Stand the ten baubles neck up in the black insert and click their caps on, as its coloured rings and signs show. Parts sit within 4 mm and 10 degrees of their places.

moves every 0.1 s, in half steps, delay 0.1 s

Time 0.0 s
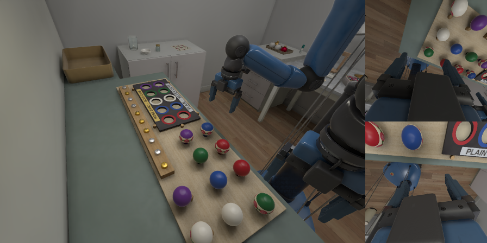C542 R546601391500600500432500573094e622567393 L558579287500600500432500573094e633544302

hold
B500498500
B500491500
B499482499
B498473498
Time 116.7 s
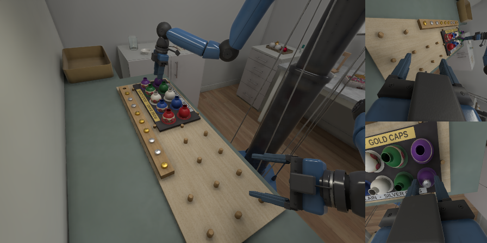C542 R472609466485599492453500588042e556563447 L547589303437558552514443581075e634561335

R475464477
R454474460
R437488444
R427496439
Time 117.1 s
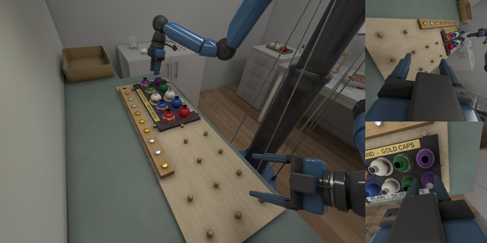C542 R466603461485598492453500588042e551561447 L547588303437558552514443581075e634561335

R428500437
R428502435
R428504435
R431514439
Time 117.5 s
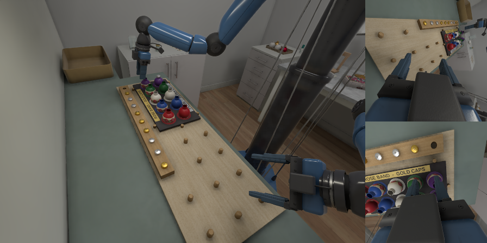C542 R450603446485599492453500588042e538555444 L547589303437558552514443581075e634561335

R440524447
R456534462
R472540477
R486536489
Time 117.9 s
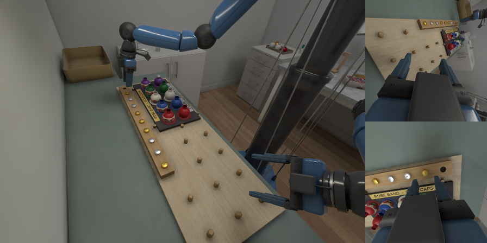C542 R437608435485599492453500588042e525547440 L547589303437558552514443581075e634561335

R496524497
R502512500
hold
hold
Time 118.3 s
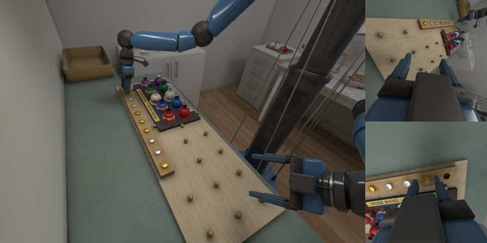C542 R435614433485598492453500588042e523546439 L547589303437558552514443581075e634561335

hold
R500516500
R498530502
R498528502
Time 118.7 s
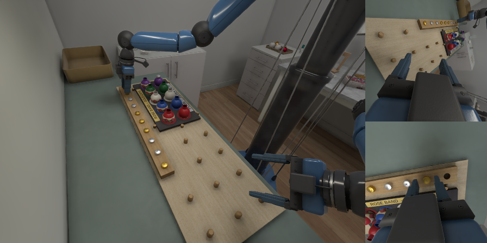C542 R435615433485599492453500588042e523545439 L547589303437558552514443581075e634561335

R500520500
R500510500
hold
hold
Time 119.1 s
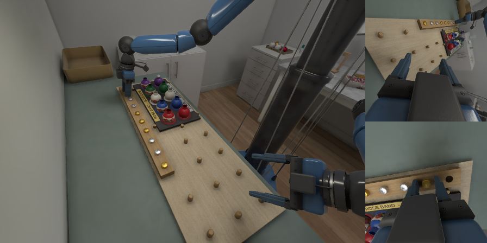C542 R434620433485598492453500588042e521544439 L547589303437558552514443581075e634561335

R500502500500500500460
R500502500500500500460
R500502500500500500460
hold
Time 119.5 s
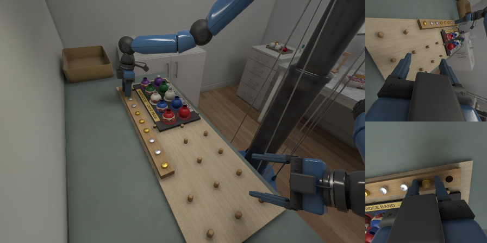C542 R434620433485598492453500588042e521544439 L547589303437558552514443581075e634561335

hold
R500502500500500500468
hold
hold
hold
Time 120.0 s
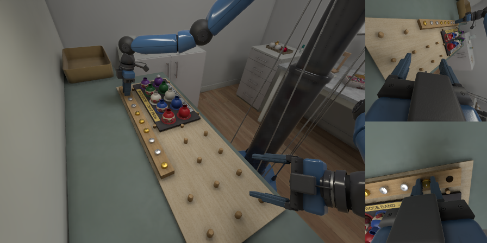C542 R434620433485598492453500588023e521544439 L547589303437558552514443581075e634561335

hold
R500490500
R500474502
R500454502
R505442505
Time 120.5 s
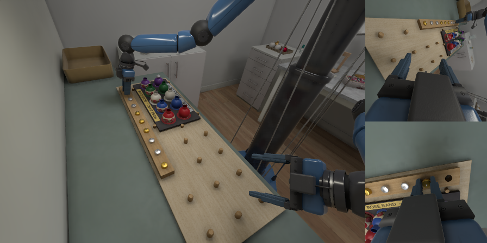C542 R434617433484598492453500588023e522545439 L547589303437558552514443581075e634561335

R517432517
R529430533
R546448553
R557472567
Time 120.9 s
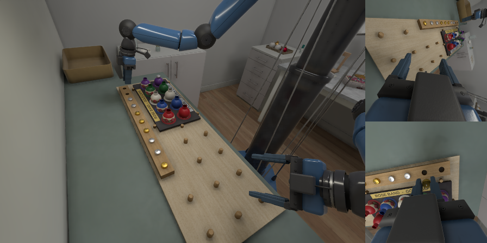C542 R438603437484598492453500588023e527549441 L547589303437558552514443581075e634561335

R557490567
R551500559
R540506548
R530508536
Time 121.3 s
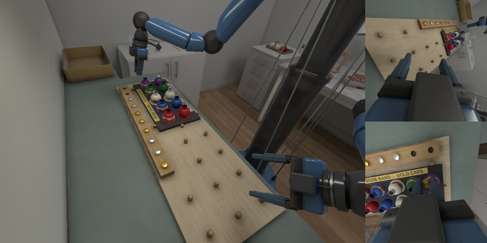C542 R450599451484598492453500588023e537555446 L547589303437558552514443581075e634561335

R520510524
R510510512
R503508505
R502502502
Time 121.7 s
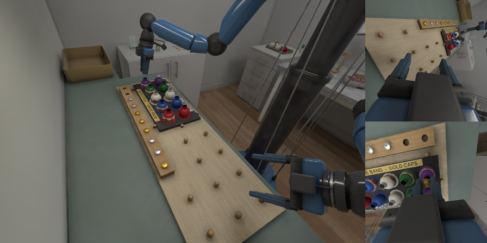C542 R455601457485598492453500588023e541557447 L547589303437558552514443581075e634561335

hold
hold
hold
R498506500
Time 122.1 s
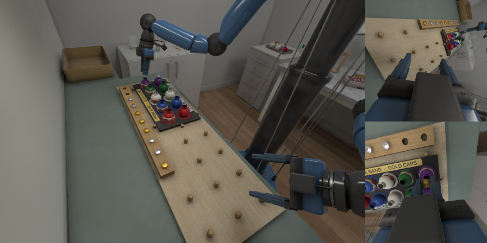C542 R455602457485598492453500588023e541557447 L547589303437558552514443581075e634561335

R496510499
R498510500
R500510500
R502514500
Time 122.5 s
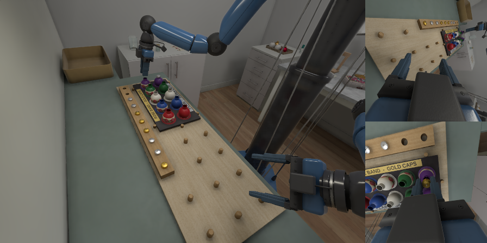C542 R454604457485598492453500588023e541557447 L547589303437558552514443581075e634561335

R500516500
R500518500
R500516500
R500516500
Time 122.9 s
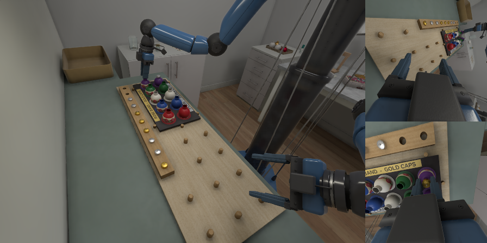C542 R454607457485598492453500588023e541557447 L547589303437558552514443581075e634561335

R500512500
hold
R502502500
hold
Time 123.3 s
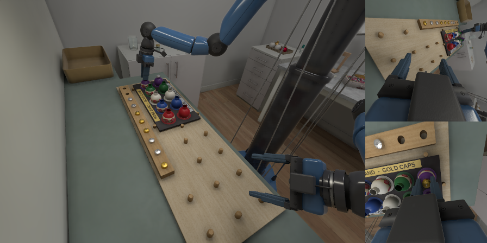C542 R454610457485598492453500588023e542557447 L547589303437558552514443581075e634561335

hold
R500502500
R500504500500500500510
R500502500500500500508
hold
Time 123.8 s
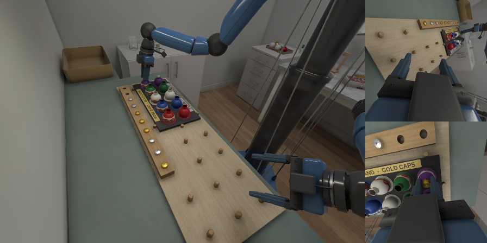C542 R454610457485598492453500588023e542557447 L547589303437558552514443581075e634561335

hold
R498498500
R491488494
R485480491
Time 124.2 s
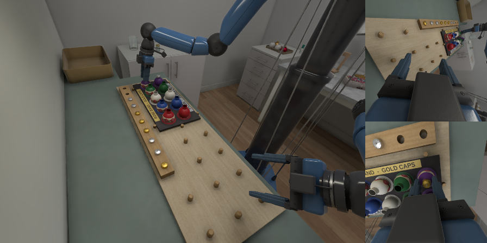C542 R454610457485598492453500588031e542557447 L547589303437558552514443581075e634561335

R489484494
hold
hold
R502500502500500500483
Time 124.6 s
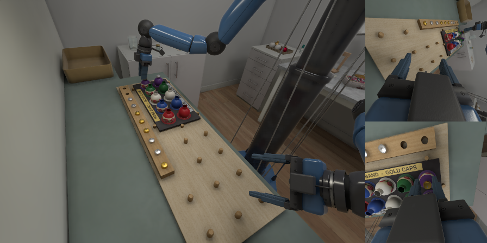C542 R452607456485599492453500588031e540556447 L547589303437558552514443581075e634561335

hold
R500500500
hold
hold
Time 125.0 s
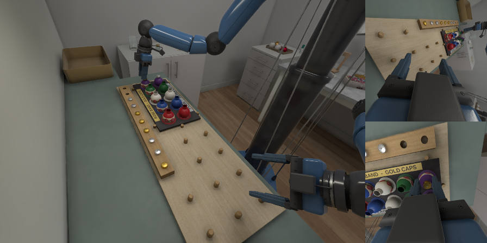C542 R452608456485599492453500588025e540556447 L547589303437558552514443581075e634561335

hold
R500500500
R500506500
R500512500
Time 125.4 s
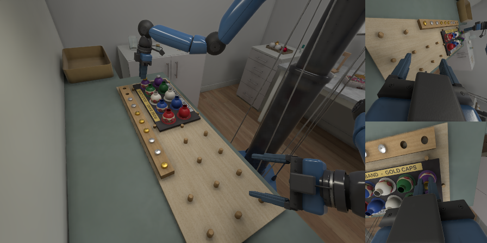C542 R452608456485598492453500588014e540556447 L547589303437558552514443581075e634561335

R502518500
R502524500
R502528500
R502530500
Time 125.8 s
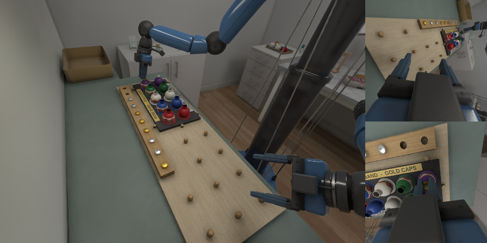C542 R452608456484598492453499588014e539556447 L548588303437558552514443581075e634561335

hold
R502526500
R502518500
R502508500
R502502500
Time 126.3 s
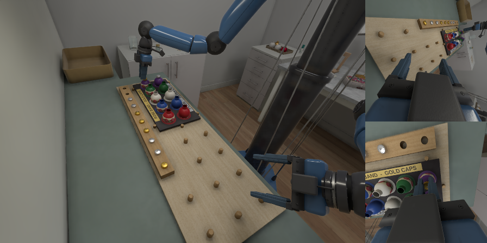C542 R452608456484598492453499588014e539556447 L547589303437558552514443581075e634561335

R502496500498500500517
R502496500
hold
hold
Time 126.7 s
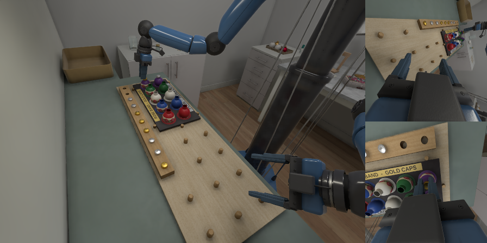C542 R452608456485598491453500588017e540556447 L547589303437558552514443581075e634561335

hold
hold
R500502502
R509510506
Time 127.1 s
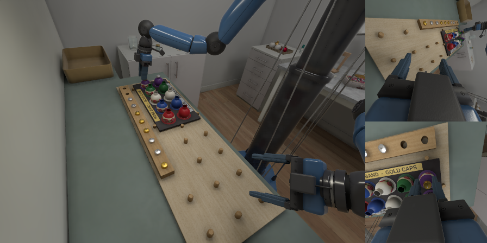C542 R452608456485598491453500588031e540556447 L547589303437558552514443581075e634561335

R517518509
R513514506
hold
hold
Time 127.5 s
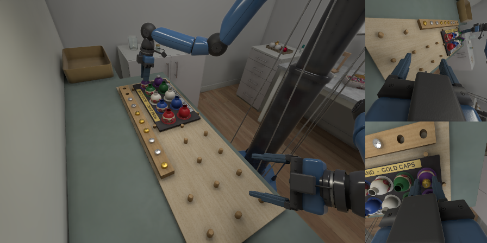C542 R454611457485598491453500588031e542557447 L547589303437558552514443581075e634561335

R498500498502500500469
hold
L500500500
hold
